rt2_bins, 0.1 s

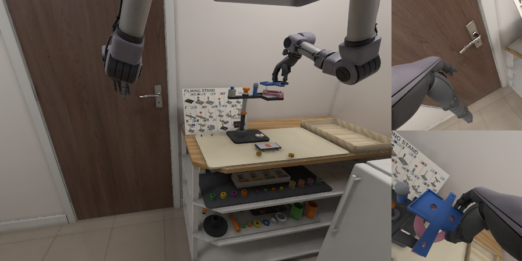R 513 -410 338, 0 0 -100, 100 1 0, 61, tips 16 8 124, 24 84 125, 5 84 125, -12 43 56, -28 40 50. L 592 425 272, 0 0 -100, -100 0 0, 96, tips 15 12 123, 26 -105 124, 5 -106 125, -16 -106 122, -40 -102 103. Base. Camera -417 247 471, 91 -18 -38, -19 -98 1

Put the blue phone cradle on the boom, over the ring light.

0 128 128 128 128 128 128 131 128 128 128 128 128 128 128 128 128 128 128 128 128 128 128 128 128 128 128 128 128 0 128 128 128 128 128 128 128 128 128 128 128 128 128 128 128 128 128 128
